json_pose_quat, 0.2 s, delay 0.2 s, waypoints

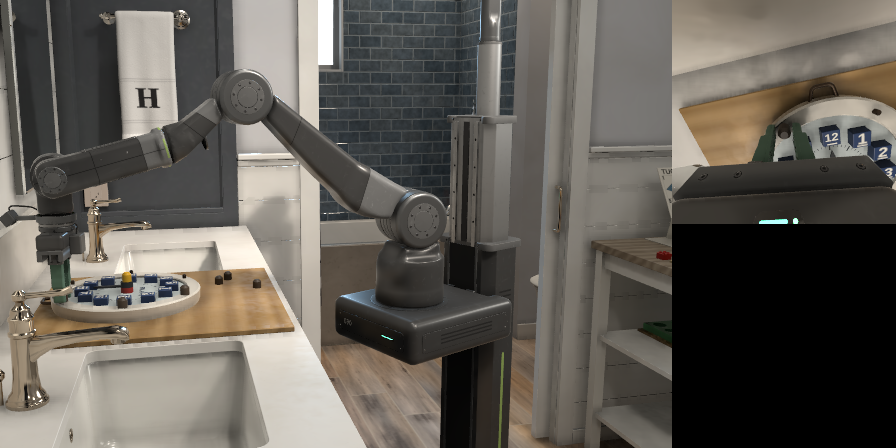R 708 -251 955, 0 0 -100, -52 -85 0, 24. Base. Camera 1070 1091 1315, -59 -79 -17, -80 60 0
{"arm": {"position": [0.708, -0.251, 0.955], "rotation": [0.001, -0.962, 0.271, 0.003], "gripper": 0.024}, "base": [0.000, 0.000, 0.000]}

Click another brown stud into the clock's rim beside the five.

{"arm": {"position": [0.708, -0.251, 0.963], "rotation": [-0.002, -0.962, 0.274, 0.000], "gripper": 0.033}}
